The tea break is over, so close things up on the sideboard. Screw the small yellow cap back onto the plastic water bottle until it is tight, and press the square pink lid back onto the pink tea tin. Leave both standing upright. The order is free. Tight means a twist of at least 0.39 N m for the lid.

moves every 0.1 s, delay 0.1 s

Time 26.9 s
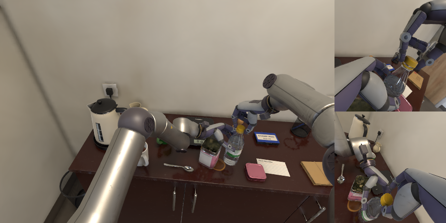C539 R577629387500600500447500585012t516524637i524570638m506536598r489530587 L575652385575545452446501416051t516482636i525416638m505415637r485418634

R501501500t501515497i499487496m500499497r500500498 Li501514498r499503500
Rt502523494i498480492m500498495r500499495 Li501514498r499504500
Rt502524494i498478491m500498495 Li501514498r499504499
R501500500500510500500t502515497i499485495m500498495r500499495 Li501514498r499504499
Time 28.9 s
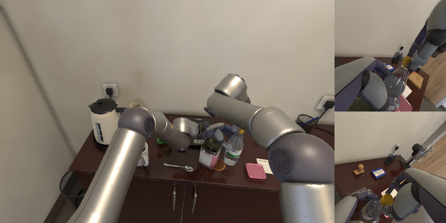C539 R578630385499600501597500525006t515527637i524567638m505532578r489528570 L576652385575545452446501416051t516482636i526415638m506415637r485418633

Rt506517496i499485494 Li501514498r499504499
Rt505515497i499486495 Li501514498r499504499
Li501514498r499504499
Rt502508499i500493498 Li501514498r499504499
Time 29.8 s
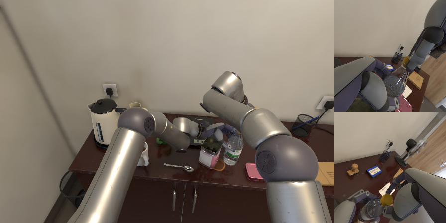C539 R578629385500600500598500517011t515524637i524570638m505532578r489528570 L575652385575545452446501416051t516482636i526415638m506415637r485418634

Rt501494499i501509500m500501508r500500507 Li501514498r499504499
Rt501490500i502515500m500501513r500501510 Li501514498r499504499
Rt501494500m500503515r500501510 Li501514498r499504499
Rm500503510r500502510 Li501514498r499504499
Rm500503507r500502508 Li501514498r499504500
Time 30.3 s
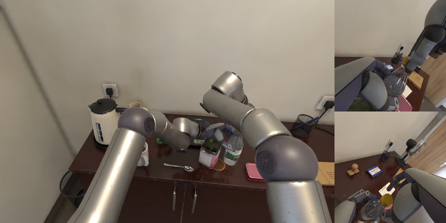C539 R578630385500600500598500517026t516516637i525584638m506533590r489528579 L575652385575545452446501416051t516482636i526415638m506415637r485418634

Rm500502504 Li501514498r499504500
Rm500501503r500501503 Li501514498r499504499
Li501514498r499504499
Li501514498r499504499
Li501514498r499504500
Li501514498r499504500
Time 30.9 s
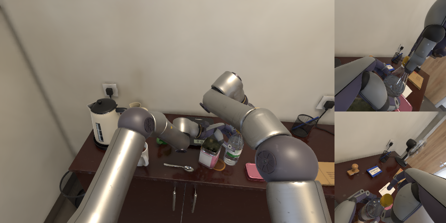C539 R578630385500600500598500517029t517516637i526585638m506536598r489531588 L575652385575545452446501416051t516482636i526415638m505415637r485418634

R500500500500493500500 Li501514498r499504499
R500500501500480500500 Li501514497r499504499
R501500502501468500500 Li501514497r499504499
R501500502501459500500 Li501514498r499504499
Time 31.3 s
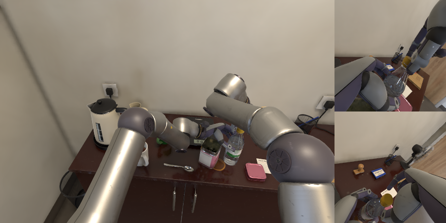C539 R578630385501600500593500537029t517516637i526585638m506536598r489531588 L575652385575545452446501416051t516482636i526416638m506415637r485418634

R500500502500454500500 Li501514498r499504499
R499500502500453500500 Li501514498r499504500
R500500501500456501500 Li501514498r499503500
R500500501500463501500 Li501514498r499504500
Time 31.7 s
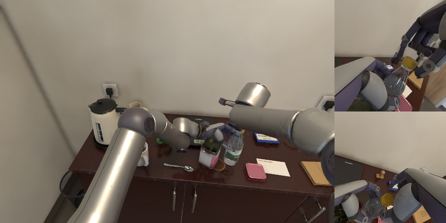C539 R577630386501600500551500586029t517516637i526585638m505536598r489531588 L575652385575545452446501416051t516482636i526415638m506415637r485418634

R500500501500467501500 Li501514498r499504499
R500500502500470501500 Li501514498r499504499
R501500501500472500500 Li501514498r499504499
R499500501500473500500 Li501514498r498504499
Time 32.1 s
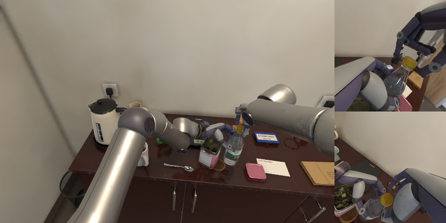C539 R577630386500600499510501600029t517516637i526585638m506536598r489531588 L575652385575545452446501416051t516482636i526415638m506415637r485418634

R499500501500473500500 Li501514498r498504499
R499500501500473500500 Li501514498r498504499
R498500500500474500500 Li501514498r498503500
R498500500500483501500 Li501514498r498503500
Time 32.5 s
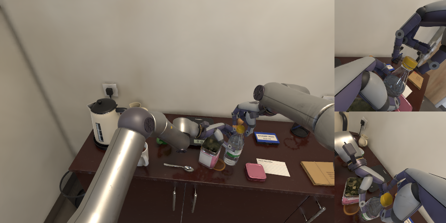C539 R577630387500600500466500594029t517516637i526585638m506536598r489531588 L575652385575545452446501416051t516482636i526415638m506415637r485418633

Li501514498r498503500
R500500500500499500500 Li501514498r498504499
Li501514498m500511497r498504499
Li501514498r498504499
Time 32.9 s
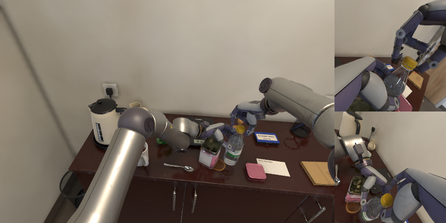C539 R577629387500600500456500590029t517516637i526585638m506536598r489531588 L575652385575545452446501416051t516482636i526415638m506415637r485418634

Lt496474495i501514498r498503500
R501501501t500503500i500497500 Li501514498r498503500
Rt500505500i500495500 Li501514498r498504500
Rt500505500 Li501514498r498504499
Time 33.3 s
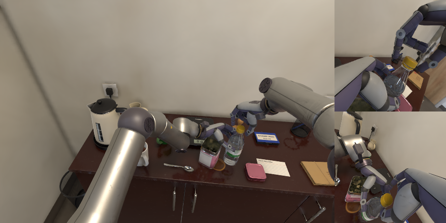C539 R577630387500600500456500590026t517517637i525584638m505536598r489531588 L575652385575545452446501416051t516482637i526415638m505415637r485418634

R500500500t500505500i500495500 Li501514498r498504499
Rt500504500i500495500 Li501514498r498504499
Rt500504500i500495500 Li501514498r498504500
Rt500504500i500495500 Li501514498r498503500
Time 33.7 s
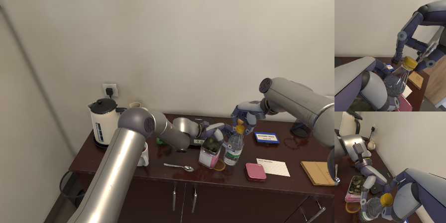C539 R577630387500600500456500590017t517523637i525577638m506536598r489531588 L575652385575545452446501416051t516482637i526415638m506415637r485418634

Rt500504500i500495500 Li501514498r498504499
Rt500505500i500495500 Li501514498r498504499
Rt499500500i500495500 Li501514498r498504499
Rt500499500i500495500 Li501514498r498504500
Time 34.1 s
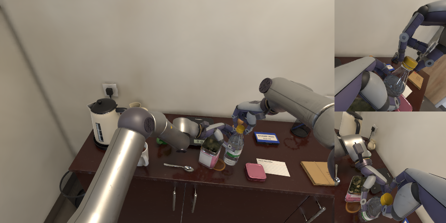C539 R577630387500600500456500590011t517526637i524571638m505536598r489531588 L575652385575545452446501416051t516482637i526415638m506415637r485418634

Rt500507499i499495499 Li501514498r498503500
Rt502521495i499485494m500499496r500499496 Li501514498r498504499
Rt503532490i498474488m500498495r500498495 Li501514498r498504499
R500500500500502500500t504534488i498470486m500498495r500499495 Li501514498r498504499
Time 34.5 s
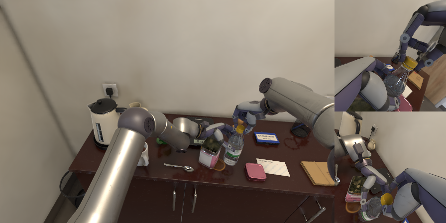C539 R577630387500600500456500590009t516527637i524569638m506536597r489530587 L575652385575545452446501416051t516482637i526415638m505415637r485418634

R501500500500513500500t505534488m500498495r500499495 Li501514498r498503500
R502500500500525500500m500498495r500499495 Li501514498r498503500
R502500500500529500500m500498495r500499495 Li501515497r498504499
R501500500500527500500i498470485m500499495r500499495 Li501515497r498504499
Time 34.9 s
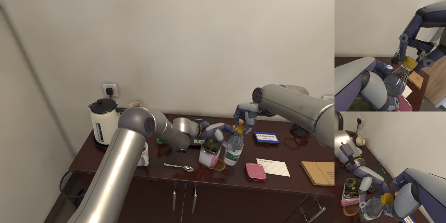C539 R577630386500600500479500598005t513529636i524568638m506533590r489528579 L576652385575544452446501416051t517482637i526415638m506415637r485418634

R501500500500527500500m500499495r500499495 Li501515497r498504499
R501500500500526500500t508533488m500499495r500500495 Li501514498r498504500
R501500501501525499500t509533488m500499495r500500496 Li501515498r498503500
R502500501501522499500 Li501515498r498504499
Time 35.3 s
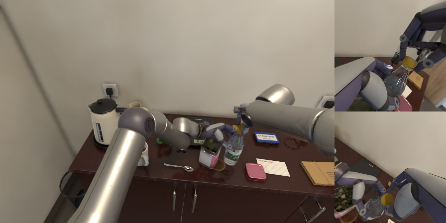C539 R577630386500600500518500598004t510529636i524568637m506531583r489528573 L576652385575545452446501416051t517482637i526415638m506415637r485418634

R502499500501514500500t513533488m500500497r500500498 Li501515498r498504499
Li501515498r498504499
Rt515532489m500501498 Li501515498r498504500
Li501515497r498504500
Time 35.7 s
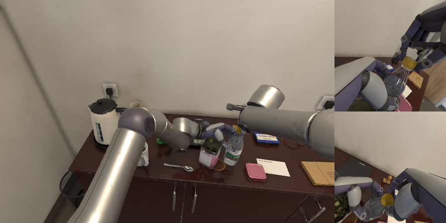C539 R577630386500600501534499594003t509530636i524567637m506531580r489528571 L575652385575545452446501416050t516482637i526415638m505415637r485418634

R501499501500502500500t516533488i498470486 Li501515497r498504499
R501500500500508500500 Li501515497r498505499
R501500500500514500500 Li501515498r498504499
R501500500499518500500t517533488 Li501515498r498504499
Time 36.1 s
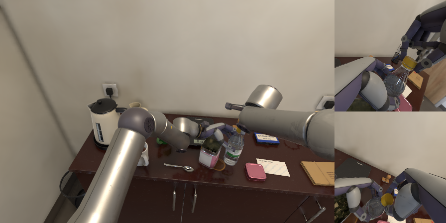C539 R577630386500600501540499592003t509530636i524567637m505532578r489528571 L575652385575545452445501416050t516482637i526415638m506415637r485418634

R501500500499519500500 Li501515498r498504499
R501500499500519500500 Li501515498r498504499
R501500499500517500500t519533487i498470485 Li501515498r498504500
R501500500500511500500 Li501515497r498504500
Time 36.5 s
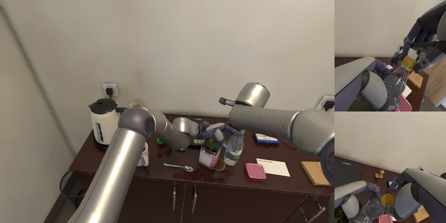C539 R578630386500600500560500580003t508530636i524567637m505532578r489528571 L576652385575545451445501416051t516482637i526415638m506414637r485417633

Rt521533487 Li501515497r498504499
Li501515497r498505499
Rt522533487 Li501515498r498505499
R501500500499502500500 Li501515498r498504499
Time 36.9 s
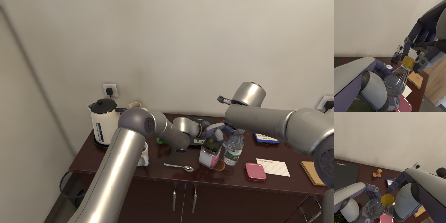C539 R577630386500600501567500574003t508530636i524567637m506532578r489528571 L576652385575545451445501416050t516481637i526415638m505414637r485417634

R501500499499507500500 Li501515498r498504499
R501500499500510500500t523534487 Li501515497r498504499
R501500499500508500500 Li501515497r498504500
R501500500 Li501515498r498504500
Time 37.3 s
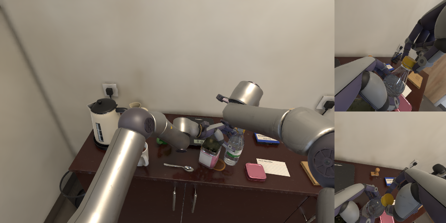C539 R578630386500600501572500569003t508530636i524567637m505532578r489528571 L576652385575545451445501417050t515481637i526415638m505414637r485417633

Lt498475495i501515498r498504499
Li501515498r498505499
Rt517526492i498476490 Li501515497r498505499
Rt507509498i499492497 Li501515497r498504499
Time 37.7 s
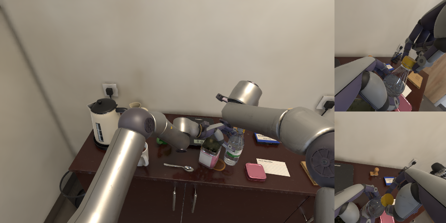C539 R578630386500600501574500567003t508530636i524567637m506532578r489528571 L576652385575545451445501417050t515481637i526415638m506414637r485417634

Rt500499500i500501500 Li501515497r498504499
Rt501499500i500501500 Li501515498r498504499
Rt501499500i500502500 Lt498475495i501515498r498504500
Rt501498500i500502500 Li501515498r498503500
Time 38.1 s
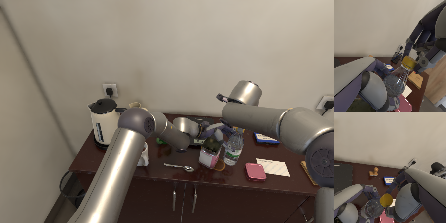C539 R578630385500600500574500567006t507528636i524569638m506532578r489528571 L575652385575545451445501416050t516481637i526415638m506414637r485417633

Rt503495500i501506500m500500503r500500503 Li501515498r498504500
Rt506490501i501511501m500502510r500501510 Lt498475495i501515498r498504499
Rt506493501i501510501m500502513r500501510 Li501515498r498504499
Rt505496501i501507500m500503513r500502510 Li501515497r498504499
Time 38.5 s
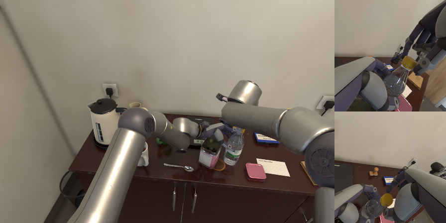C539 R578630385500600500575500567015t510522636i525576638m505532583r489528575 L576652385575545452446501416050t516481637i526415638m506414637r485417634

Rt503500500m500503509r500502508 Li501515497r498503500
Rm500502506 Li501515498r497503500
R500499500r500501503 Li501514498r497503500
R500496500t501500500r500501502 Li501514498r497504499
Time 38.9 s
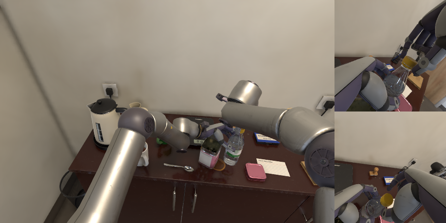C539 R578630385500600500575500567024t515519637i525583638m506536597r489530587 L576652385575545452446501416050t516481637i526415638m506415637r485417634

R500493500r500500501 Li501515497r497504499
R500491500m500500501r500500501 Lt499475495i501515497r497504500
R500491500 Li501515498r497503500
R501491500 Li501514498r497503500
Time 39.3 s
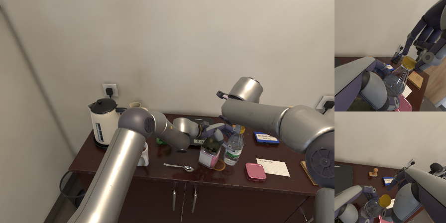C539 R578627385500600500575500567024t516519637i525583638m506536598r489531588 L576652385575545452446501416050t516482637i526415638m506415637r485417634

R501491500 L499506500i501515498r497504499
R503493499500502500500 L499498500i501515498r497504499
R505497496500503500500 L498487501i501515498r497504499
R506498495501504500500 L495476507500497501500i501514498r497504500
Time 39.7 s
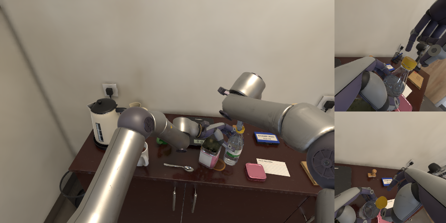C539 R578624385500600500575500566024t516519637i525583638m506536599r489531588 L575652385575545452446500416050t515482637i525416638m505415637r485417634

R506498495501504500500 L490471516500493500500t503474495i502513498r497504500
R505498495501503500500 L483479527500488500500i502513498r497504499
R506499495501504500500 L478489535500485500500t504474495i502513498r497505499
R506503495501505501500 L476495538500484500500t505474495i502513498r497504499
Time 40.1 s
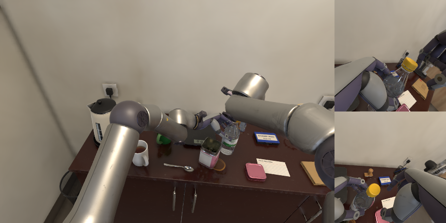C539 R581623383500600502579499562024t516519637i525583638m506536599r489531588 L571643392579545459455500411050t513482637i525416638m505415637r485416634

R506508495501506501500 L475498539500483500500i502513498r497504500
R505510495501506500500 L476499538500483500500i502513498r497504500
R505511495501506500500 L476499538500483500500i501513498r497503500
R506512494501506500500 L475499539500483500500t504473494i501513497r497504499
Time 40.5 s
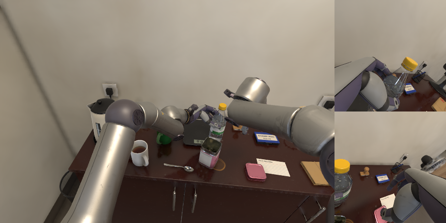C539 R583625381499600503584499555024t516519637i525583638m505536599r489531588 L561642409587545480478499403050t514482637i525416638m506415637r485417634

R506511495501506500500 L473500537500483500500i501513497r497504499
R506511495501506501500 L470499534500483501500i501513498r497504499
R505511495501506501500 L467499530500483501500i501513498r497503500
R505511495501506500500 L464499528500483500500t504473495i501514498r497503500
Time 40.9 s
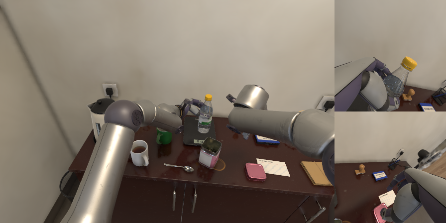C539 R586631378499600505589499546024t516519637i525583638m506536599r489531588 L547642428589546504506499400050t515482637i525416638m505415637r485417633

R505511495501506500500 L461499526500482500500i501514498r497503500
R506511495501506501500 L461498524501483501500i501514498r497504499
R506510496501506500500t500497500i500503500 L461498524501483501500i501514498r497504499
R505511496501506500500t500491500i501509500 L461499524500483500500i501514497r497504499
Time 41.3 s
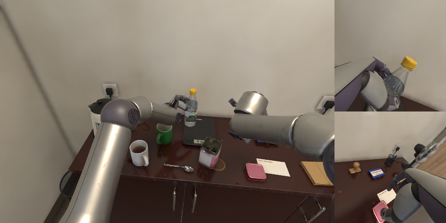C539 R588636376499600507593499538024t516519637i525583638m505536599r489531588 L530642440585546527531499405050t516482637i525416638m506415637r485417634

R505511495501506501500t500486500i501514500 L462500523500483500500t504473494i501514497r497503500
R506511495501507501500t500483500i501516500 L466506521500484501500i501514497r497503500
R505511495501506500500t500483500i501516500 L473512517500487501500i501514498r497503500
R505512495501506500500t500488500i501513500 L483518510499491500500i501514498r497503500
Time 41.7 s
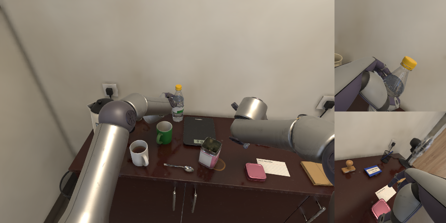C539 R591640374499600509596499528049t516502637i527600638m505536599r489531588 L514644450576546546553499415050t516482637i525416638m505415637r485418634

R505511496501506500500t501492500i501508500 L491519505500496500500i501514498r497504499
R505511496501506500500 L496517502i501514498r497504499
R505511495501506501500 L499511500t502480497i500511499m500508498r499503500
R506511495501506501500 L501505499t501493499i501504499m500503499r499501500
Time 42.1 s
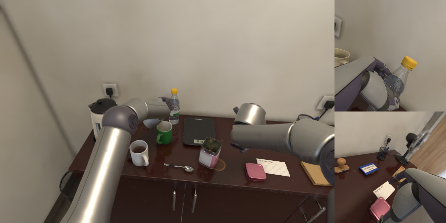C539 R593645372500599511598498520066t517491637i528611638m506536599r489531588 L511651452573546550557499418050t516482637i525416638m506415637r485418633

R505511496501506500500 Lt500501500i500499500m500499500r500499500
R504511496502506500500 L500500500i500499500m500499500r500498500
R505511495502506500500 Lt500501500i500498500m500498500r500498500
R505512495501507500500 Li500498500m500498500r500497500
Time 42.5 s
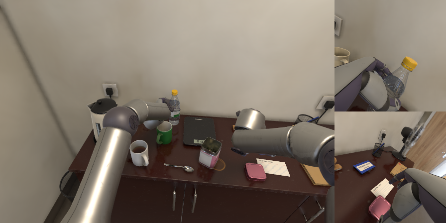C539 R595650371500599513599499510066t517491637i528611638m505536599r489531588 L511652452573546551557499418056t516486637i526414638m505413637r485416634

R504512496501507501500 Lt501504500i501495500m500494500r499493500
R504512497501506501500 Lt501510500i501488500m500489501r499488500
R504512497501506500500 Lt501513500i501489500m500489501r499487500
R503512497501506500500 Lt500508499m500494500
